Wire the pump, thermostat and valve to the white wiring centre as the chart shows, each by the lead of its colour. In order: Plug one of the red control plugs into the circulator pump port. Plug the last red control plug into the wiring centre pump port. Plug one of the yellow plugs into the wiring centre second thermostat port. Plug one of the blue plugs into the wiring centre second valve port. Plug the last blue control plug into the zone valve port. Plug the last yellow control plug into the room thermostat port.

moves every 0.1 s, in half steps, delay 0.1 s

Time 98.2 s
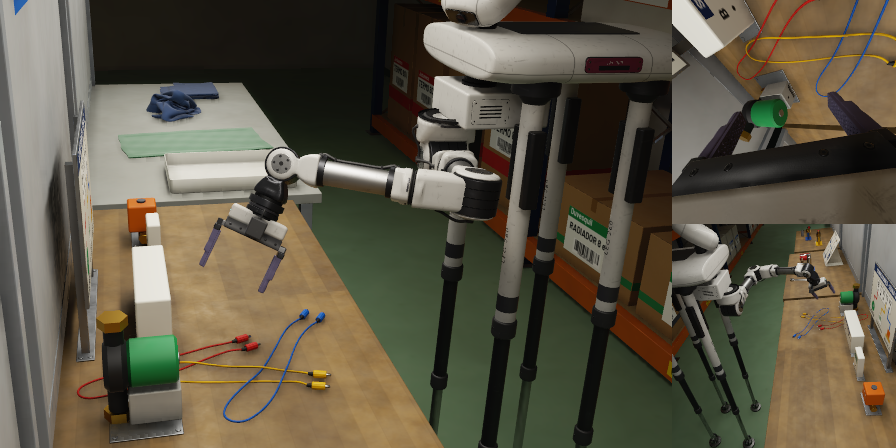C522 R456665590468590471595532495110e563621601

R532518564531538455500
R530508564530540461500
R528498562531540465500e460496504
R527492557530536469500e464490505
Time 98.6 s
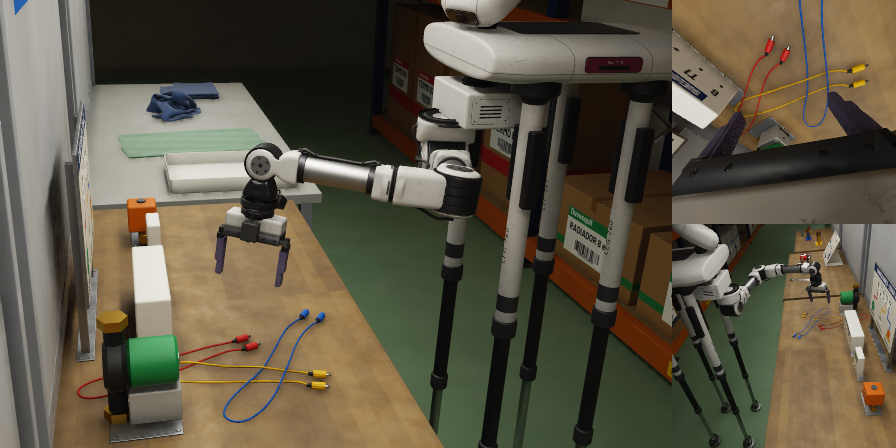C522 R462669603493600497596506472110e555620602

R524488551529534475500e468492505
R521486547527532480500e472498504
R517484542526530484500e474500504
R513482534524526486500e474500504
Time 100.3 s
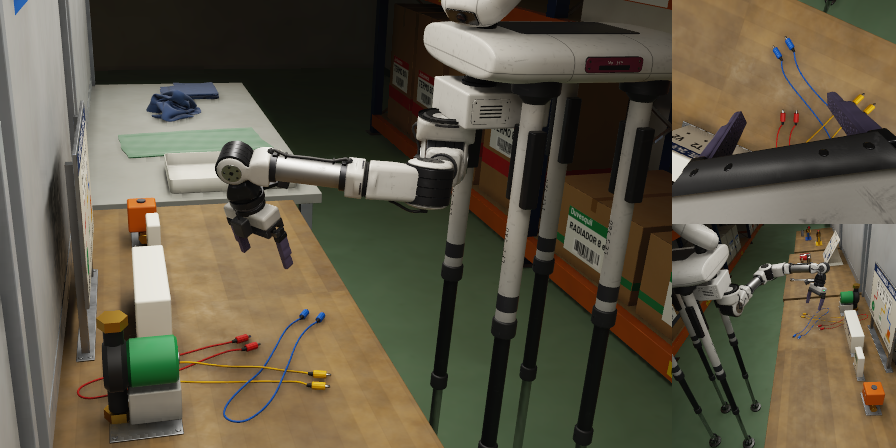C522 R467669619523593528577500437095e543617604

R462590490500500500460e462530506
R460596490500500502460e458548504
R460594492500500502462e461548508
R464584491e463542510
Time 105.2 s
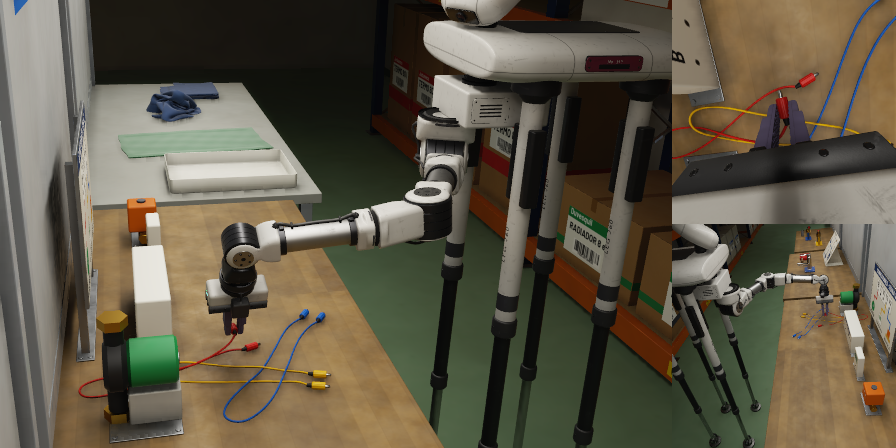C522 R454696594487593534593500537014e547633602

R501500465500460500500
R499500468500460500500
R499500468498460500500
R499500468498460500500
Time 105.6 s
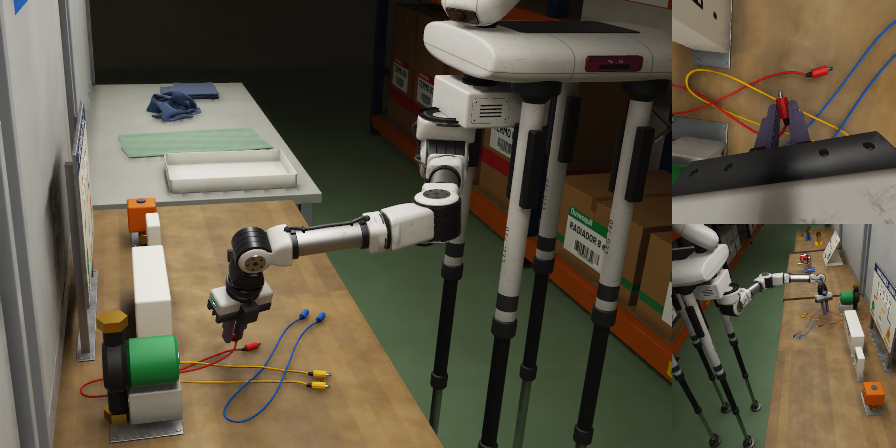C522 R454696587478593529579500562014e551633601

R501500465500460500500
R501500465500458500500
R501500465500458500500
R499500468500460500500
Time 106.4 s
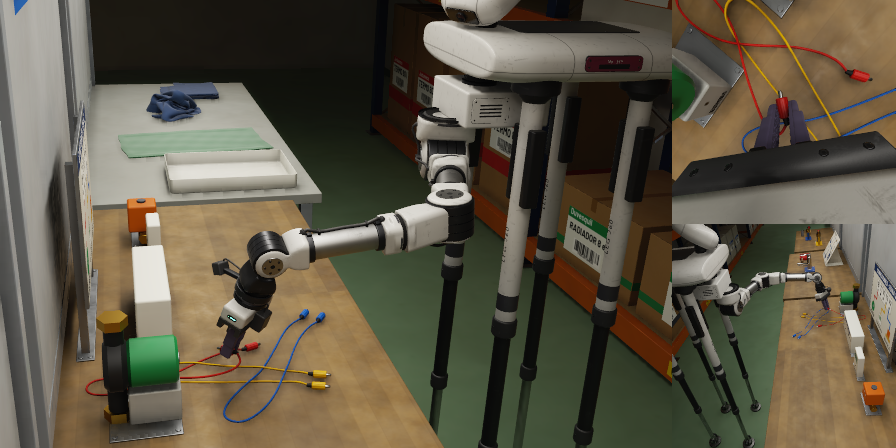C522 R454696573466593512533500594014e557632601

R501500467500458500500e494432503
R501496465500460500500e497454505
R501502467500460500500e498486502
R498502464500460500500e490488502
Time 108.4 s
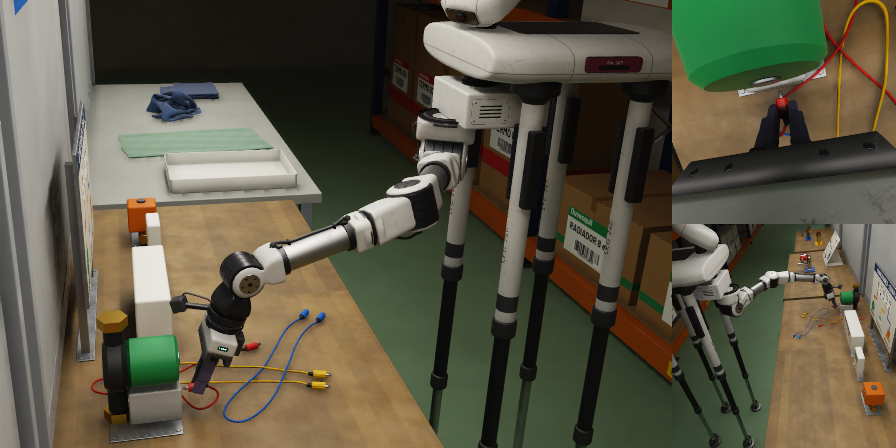C522 R442702553465593491476500597014e538630605

R485500496
R481502497
R479502495
R477502495
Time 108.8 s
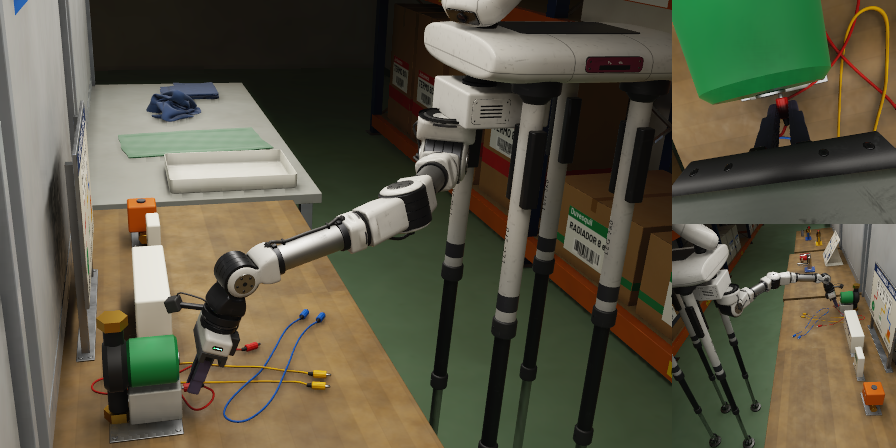C522 R440701552466594492476500597014e534631606

R475502496
R483502497
hold
hold
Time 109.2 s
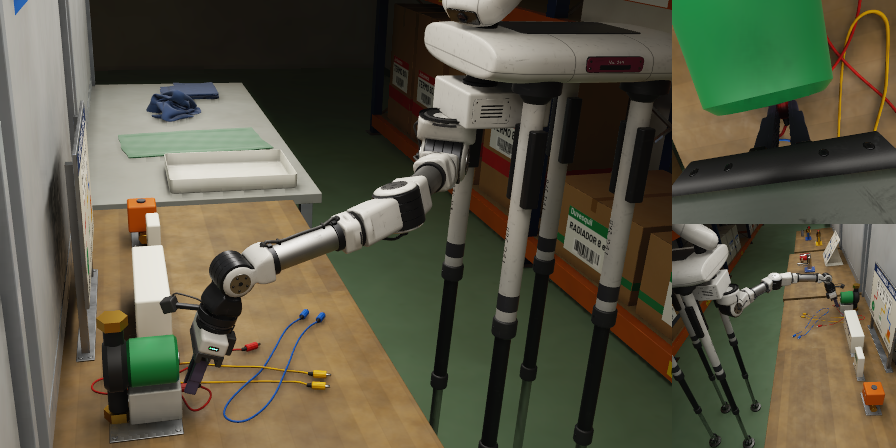C522 R439701552467594492476500597014e532632607

R490502498
R496502499
R500500500
R502500502
hold
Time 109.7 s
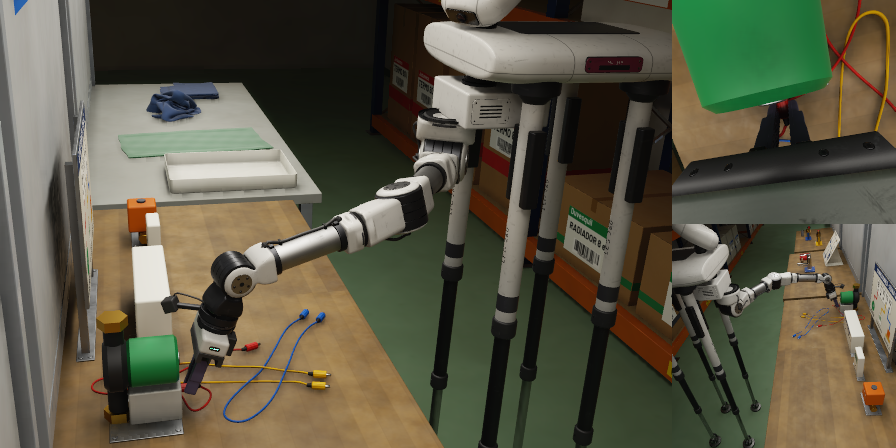C522 R439701552465593491476500597014e534631606

hold
R500500500500500500518
R498500500
hold
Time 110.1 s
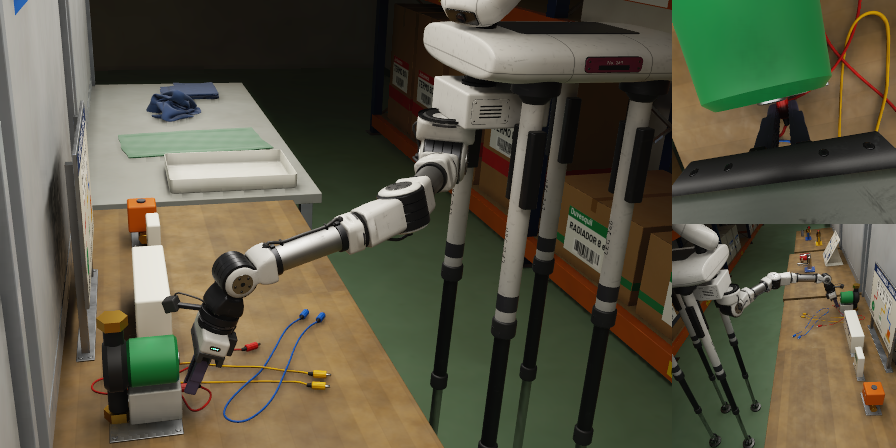C522 R439701552465593491476500597021e534631606

hold
R500500500
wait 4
R510482502e514478496
R521466507500502500500
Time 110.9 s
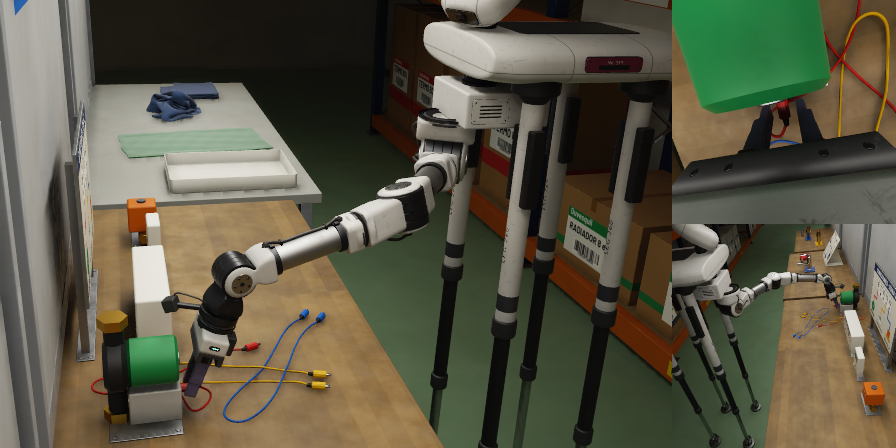C522 R439701552465593491476500597032e535630606

R528458514500512500500
R528466522500522500500
R520480525500532500500
R514494528500538500500
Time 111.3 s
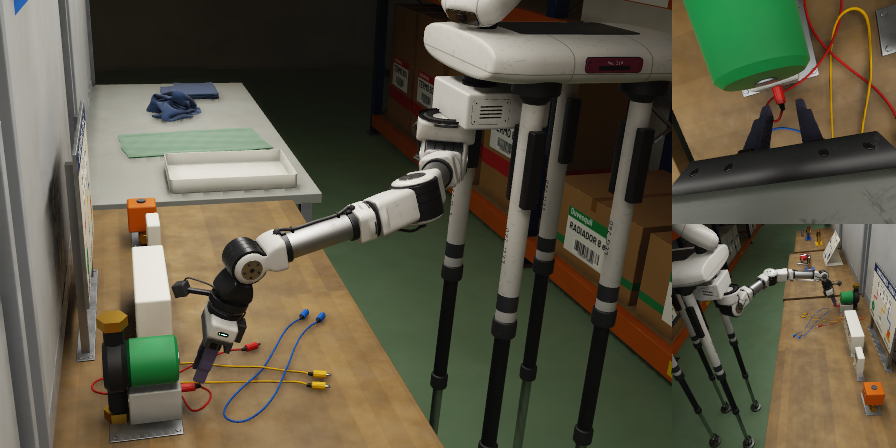C522 R444694555464593494486501599032e543625603

R509500529502542500500
R509502531502542500500e506508497
R509502529500542500500e506502499
R511502529500542500500
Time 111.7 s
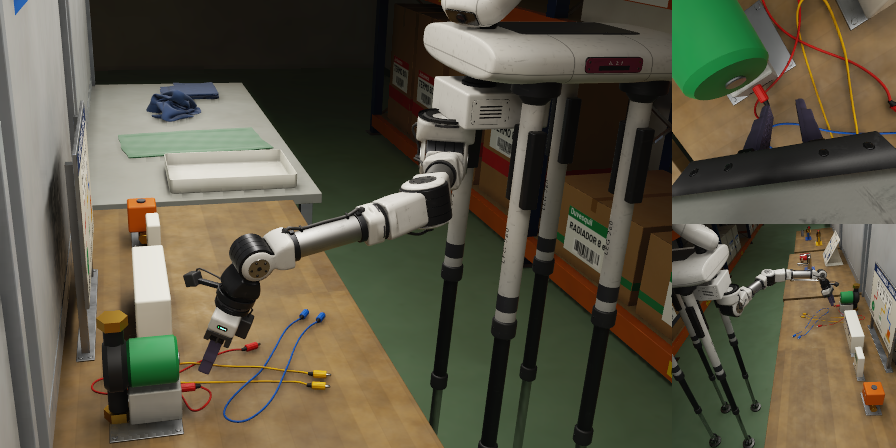C522 R446694561464593505514500599032e545627603

R511502529500540500500
R509502529500540500500
R509502531500542500500
R509502531502542500500
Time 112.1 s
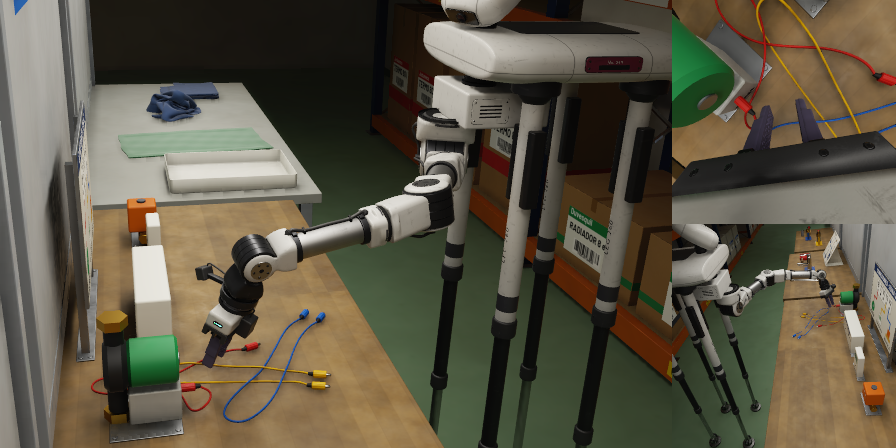C522 R448694567467593515542501591032e546629603

R511502529502540500500
R509502529500540500500
R509502529500542500500
R509502531500542500500
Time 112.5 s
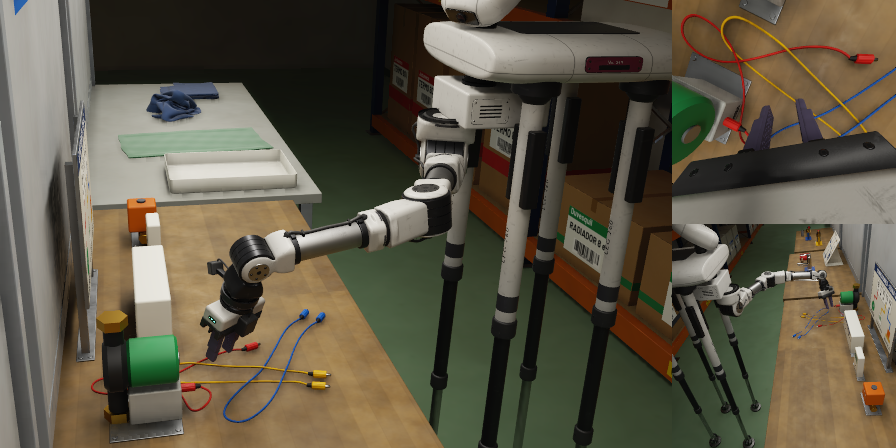C522 R450694573472593523566501575032e545631603

R511502529500540500500
R511502529500540498500e490492502
R511502529500540498500e488492504
R511500529500542500500e486496502
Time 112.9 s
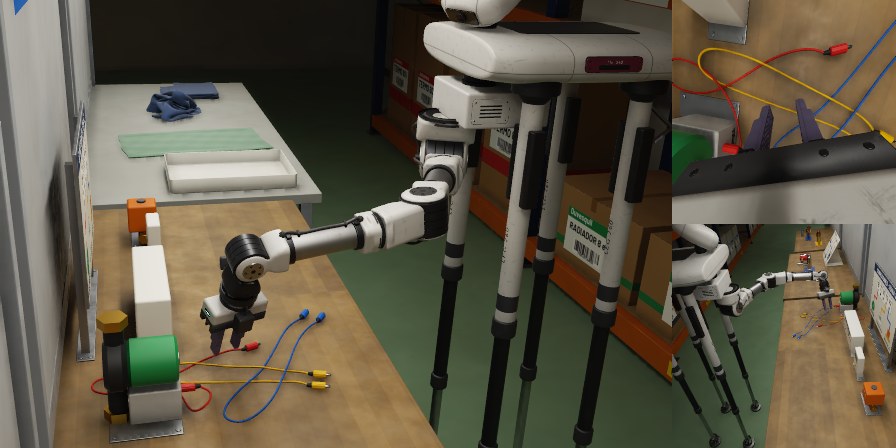C522 R452695579481593530584500554032e543631603

R509502529500542500500e490502504
R509500529500542500500e486500502
R511502529500540500500e490500502
R511502529500540500500e488500502
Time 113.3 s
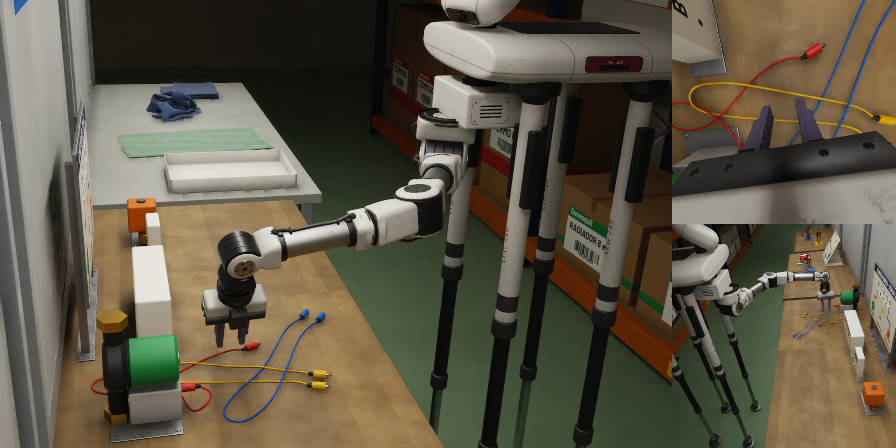C522 R454695585490593534596501527032e541631604

R511502529500540500500e488498502
R509502529500542500500
R509502529500542500500
R511502529500540498500
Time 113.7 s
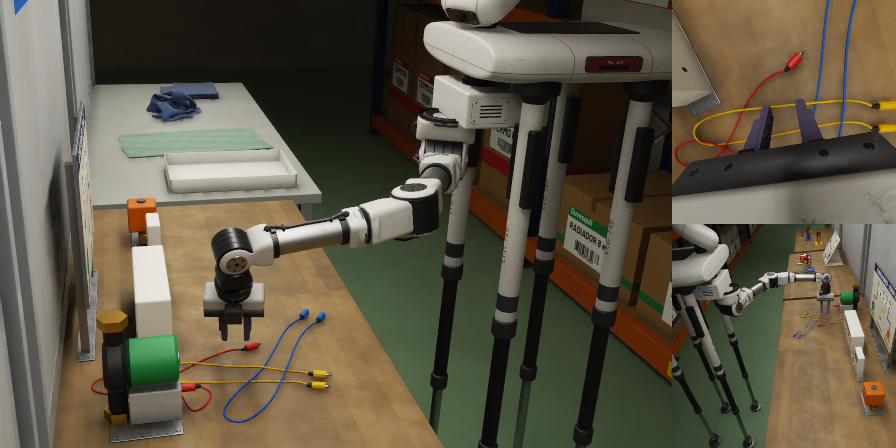C522 R456696590500593536600501498032e539631604

R511502529500540498500
R511500529500542500500e490496502
R509500529502542500500e491494505
R509502529500540500500e492490503
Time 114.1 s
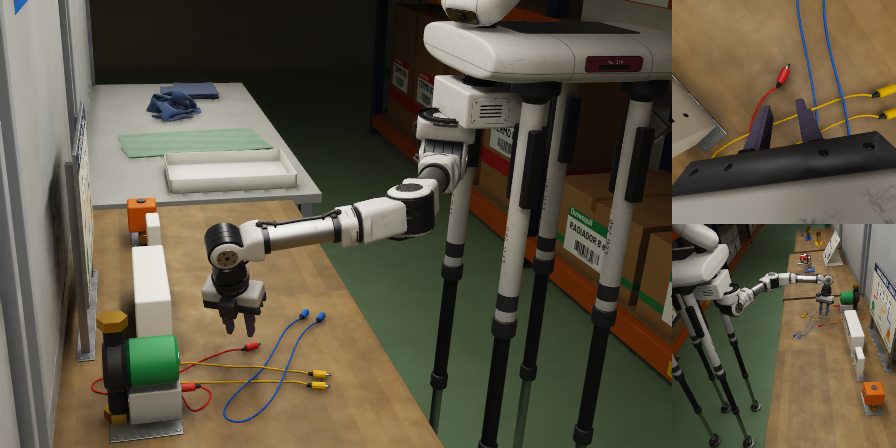C522 R458696596510593534595500470032e537631605

R509504529500540500500
R511502529500540500500
R510500527500540500500
R508500525500536500500
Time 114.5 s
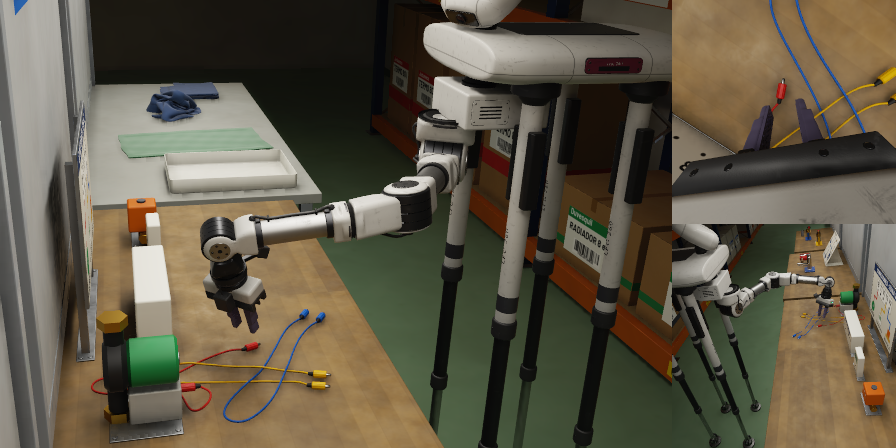C522 R460696602519594530583500445032e536630605

R507500521500528500500
R504502514502520500500
R503502508
R500500502
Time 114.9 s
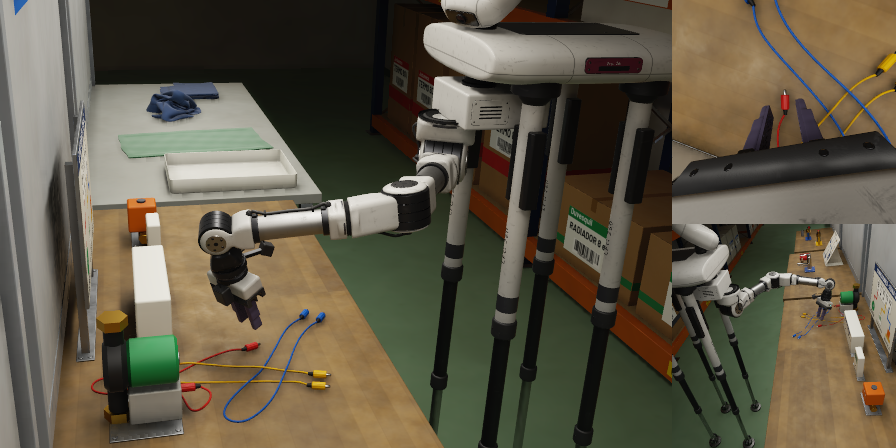C522 R461696606524593526572501430032e535630606

hold
hold
hold
R500516500e496502501
R500534500e496510501
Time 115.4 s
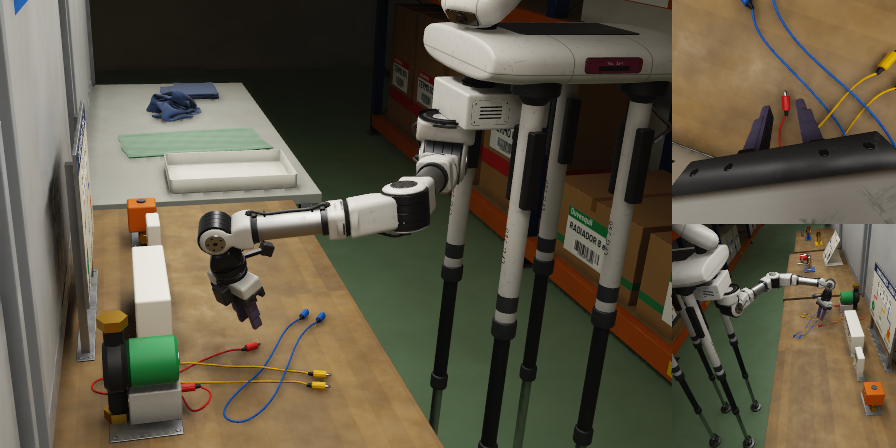C522 R461696606525593526572501430032e535630606

R498552502500498500500e494520501
R498560502498496500500
R498552500
R500538500
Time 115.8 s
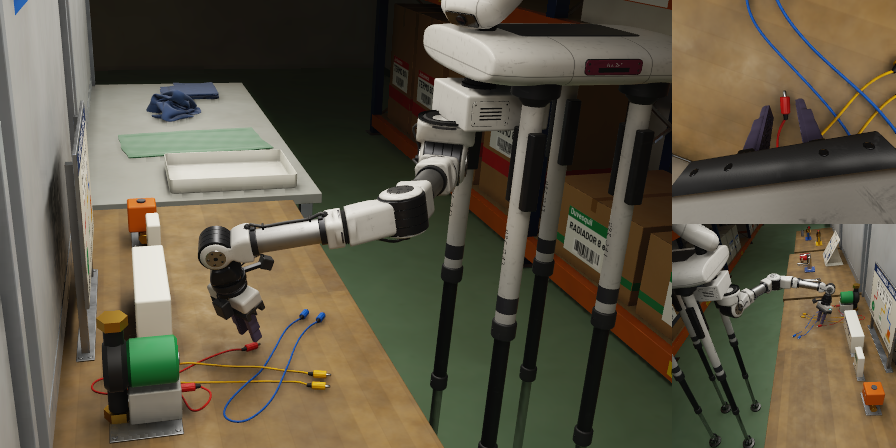C522 R461707606524593526573500431032e534635606

R500528500500500500500
R500520500
hold
hold
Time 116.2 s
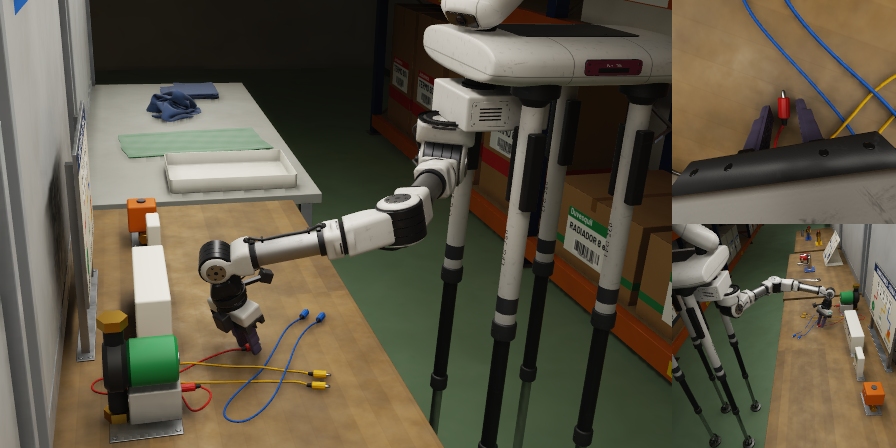C522 R461712606524593526573500431032e534638606

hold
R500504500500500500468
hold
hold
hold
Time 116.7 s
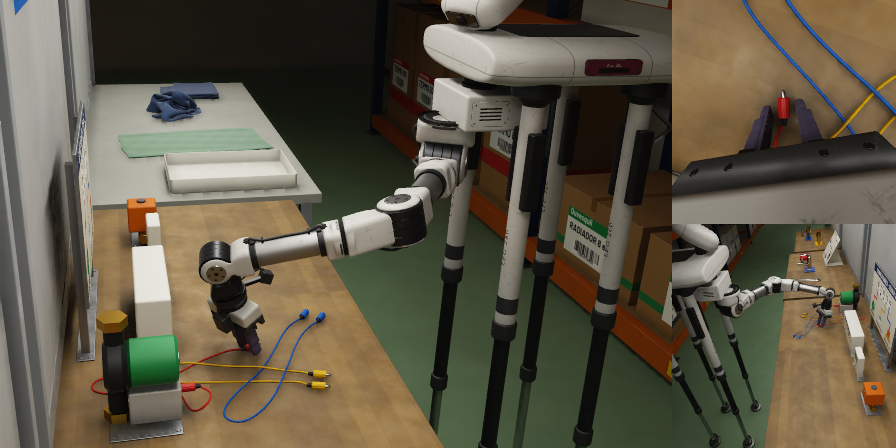C522 R461712606524594526573500431017e534638606

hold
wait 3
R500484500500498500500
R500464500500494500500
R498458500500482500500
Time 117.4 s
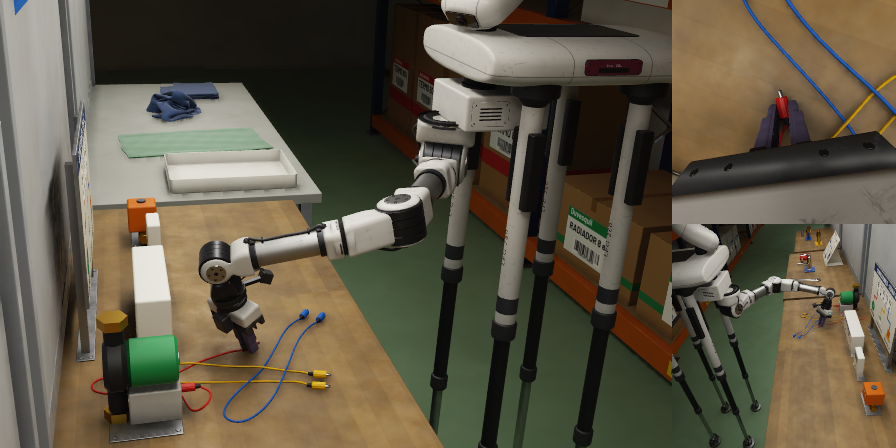C522 R461710606524594526573500432014e534636606

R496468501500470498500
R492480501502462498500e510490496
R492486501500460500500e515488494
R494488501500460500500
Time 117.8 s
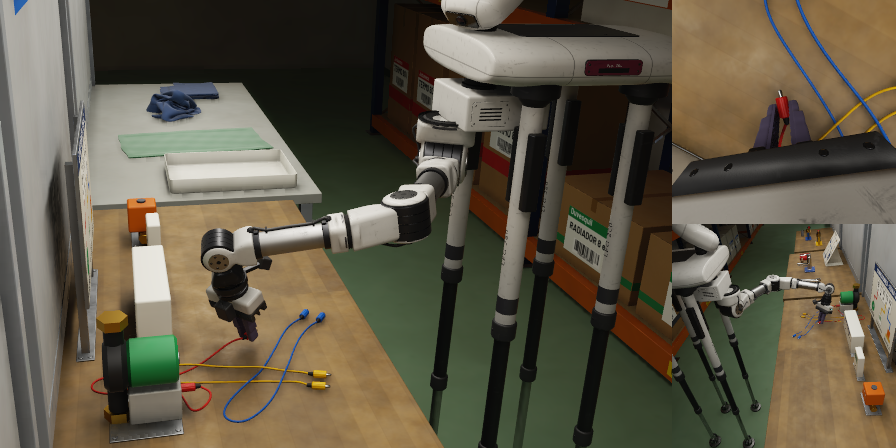C522 R460704606519593531586500449015e537634605

R494488501500460500500
R492488501500462500500
R494490501500462500500
R492488501500460502500
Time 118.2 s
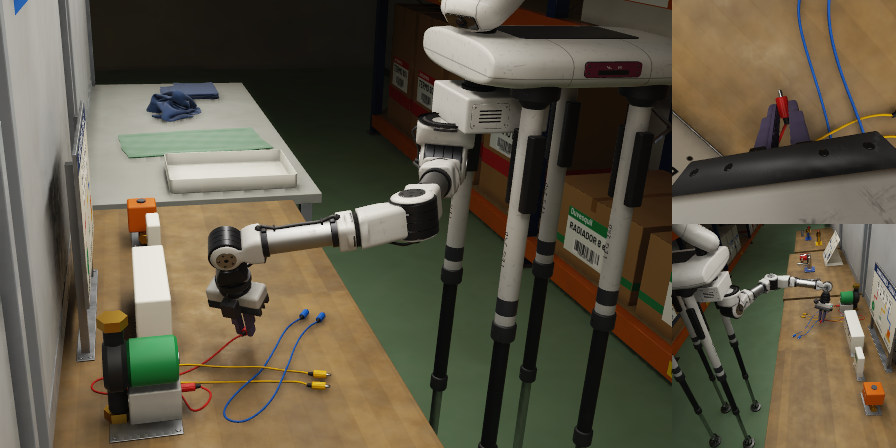C522 R459702607510593534597499474014e541634604

R492488501500460502500e525492492
R492488501500460500500e523490494
R494488501500460500500
R494490501500460500500
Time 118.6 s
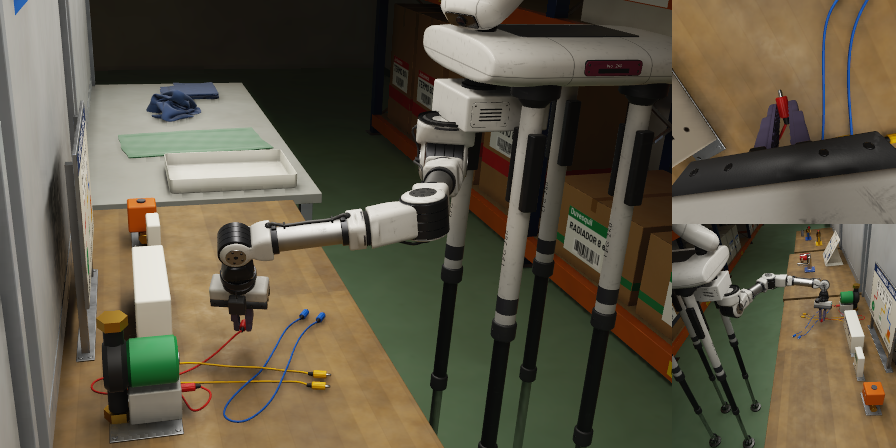C522 R457699607499593536600500502014e546633602

R494490499500460500500e524486496
R492488499500460500500e522484497
R492488501500460500500e522488497
R492490503502460500500e520490497
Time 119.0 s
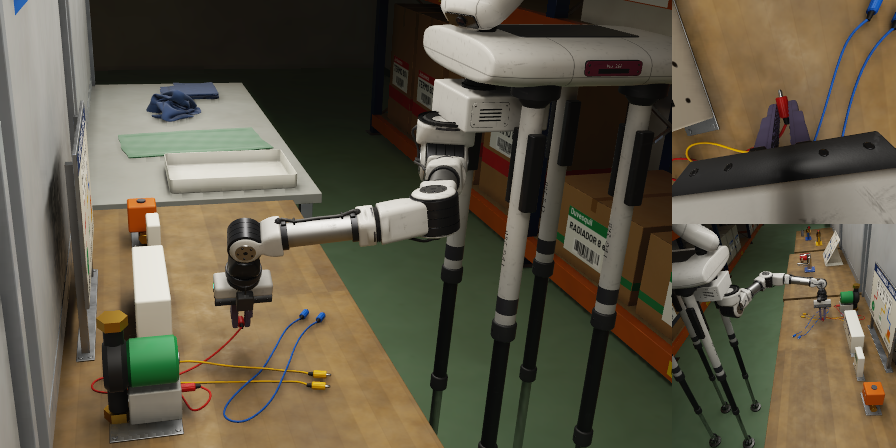C522 R456697607489593534596500530014e551630602

R492494501500460500500e518488497
R490496502500460500500e520484499
R488496504500460502500
R488498504500460500500
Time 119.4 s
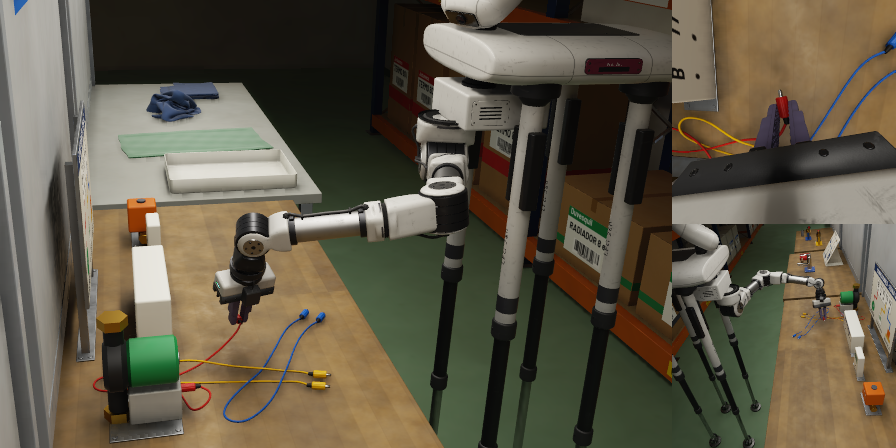C522 R454696607480593530583500555014e554628601

R486498504500462500500
R486500504500462500500e506480501
R488502504500460500500
R488500504500460500500
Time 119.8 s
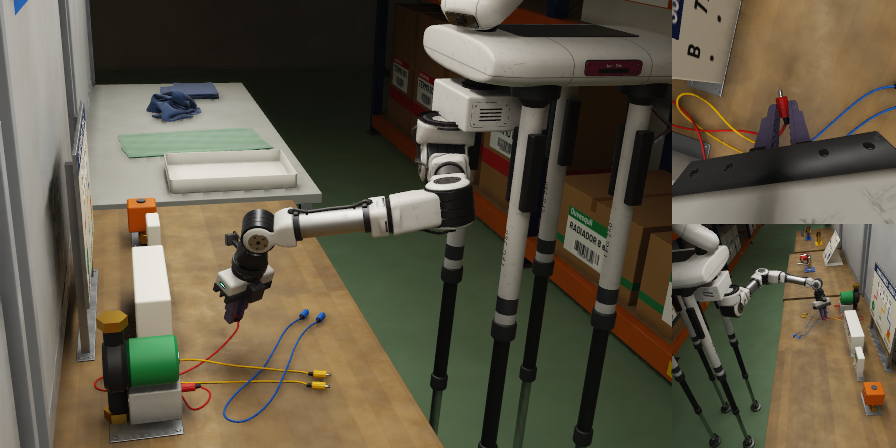C522 R451696608473593524566500576014e556624601

R486500504500460500500
R486500504500460500500e501472504
R486500504500460500500
R488498504500460500500
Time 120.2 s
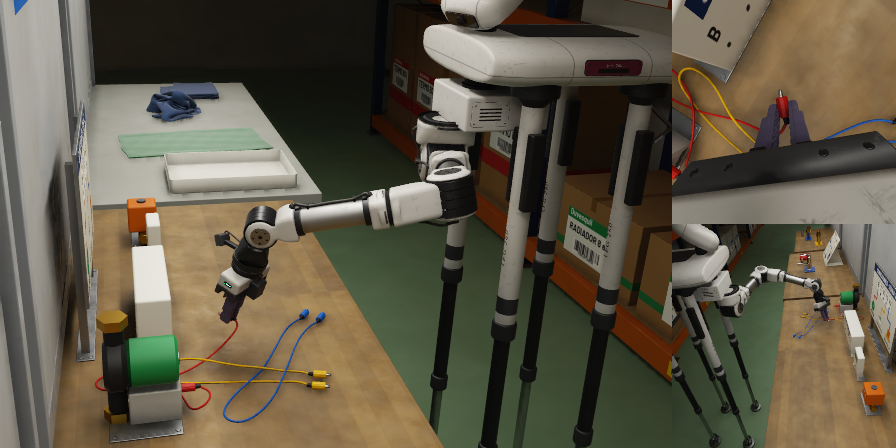C522 R449696609467593515542500591014e555619602

R488500504500460500500
R486500504500460500500
R486500504500460500500e481466509
R487500506500460500500
